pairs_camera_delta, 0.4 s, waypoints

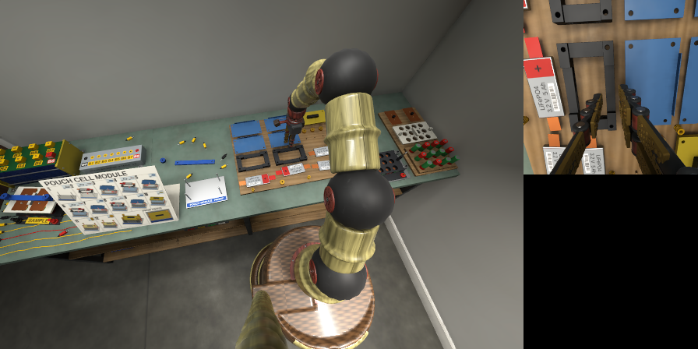R 144 -166 1042, -1 44 90, -20 -88 43, 25. Camera 942, 0 -45 -89

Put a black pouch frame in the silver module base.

position x=-1 y=+21 z=+38 rotation rx=-0.3 ry=+0.0 rz=-0.3
